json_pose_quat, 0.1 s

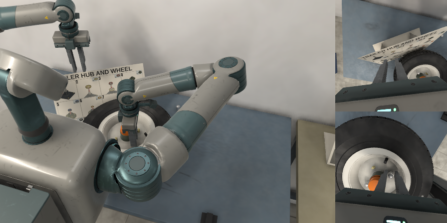R 385 -80 161, 0 -1 -100, -97 -25 0, 25. L 560 220 323, 0 0 -100, 34 -94 0, 27. Base. Camera -279 -412 1086, 67 20 -72, 29 -96 1
{"right": {"position": [0.385, -0.080, 0.161], "rotation": [0.002, 0.790, -0.613, 0.003], "gripper": 0.025}, "left": {"position": [0.560, 0.220, 0.323], "rotation": [0.001, -0.985, -0.174, -0.001], "gripper": 0.027}, "base": [0.000, 0.000, 0.000]}

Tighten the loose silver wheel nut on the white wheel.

{"right": {"position": [0.385, -0.080, 0.160], "rotation": [0.002, 0.789, -0.614, 0.003], "gripper": 0.000}}
